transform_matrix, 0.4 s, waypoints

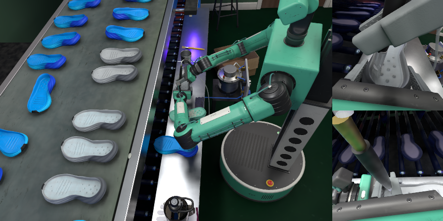R 616 -14 811, 73 30 -61, 39 -92 1, 15. L 595 -45 721, 25 -88 -40, -96 -27 -1, 93. Base. Camera 151 981 1920, 32 -53 -78, -92 -38 -11
right matrix: 0.557 0.387 0.734 0.616 0.245 -0.922 0.300 -0.014 0.793 0.013 -0.609 0.811; gripper: 0.015
left matrix: 0.102 -0.964 0.247 0.595 -0.390 -0.267 -0.881 -0.045 0.915 -0.007 -0.403 0.721; gripper: 0.093
base: 0.000 0.000 0.000

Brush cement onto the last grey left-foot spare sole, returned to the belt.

right matrix: 0.554 0.387 0.737 0.659 0.248 -0.922 0.297 -0.148 0.795 0.018 -0.607 0.801; gripper: 0.000
left matrix: 0.101 -0.964 0.248 0.595 -0.392 -0.267 -0.880 -0.046 0.915 -0.008 -0.404 0.721; gripper: 0.092
